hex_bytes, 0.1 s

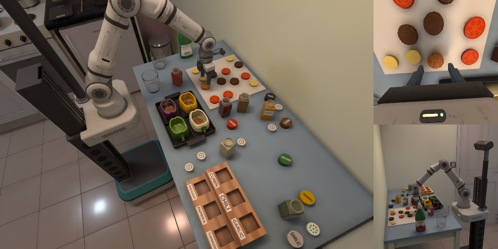R 56 710 786, 0 100 0, 39 0 -92, 63. Base. Camera 787, -6 83 56, 100 7 0

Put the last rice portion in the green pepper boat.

7FC7FE88E8008008006E6800800800
